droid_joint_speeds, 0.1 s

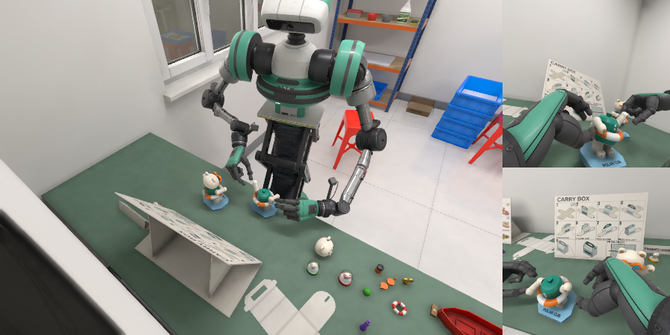R joints -3 41 -38 133 -6 -54 92, 383 -52 926, 26 59 -77, 95 -30 8, 14, tips 15 26 124, 15 67 126, 7 43 74, -10 40 66, -21 39 60. L joints 2 31 -20 81 144 -55 -68, 422 101 905, -1 -96 -27, -78 18 -59, 22, tips 15 -28 124, 24 -66 125, 6 -65 125, -10 -40 67, -21 -39 60. Torso joints 340. Base. Camera 983 248 1619, -66 -31 -68, -40 92 -2

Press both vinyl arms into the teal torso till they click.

[0.11, -0.31, -0.13, -0.21, -0.11, -0.08, -0.04, 0.85, 0.000, 0.000, 0.000, 0.000, 0.000, 0.000, 0.000, 0.000, 0.000, 0.000, 0.000, 0.000, 0.000, 0.000, 0.000, 0.00, 0.00, 0.00, 0.01, 0.00, 0.01, 0.00, 0.77, 0.000, 0.000, 0.000, 0.000, 0.000, 0.000, 0.000, 0.000, 0.000, 0.000, 0.000, 0.000, 0.000, 0.000, 0.000, 0.000, 0.000, 0.000, 0.00]
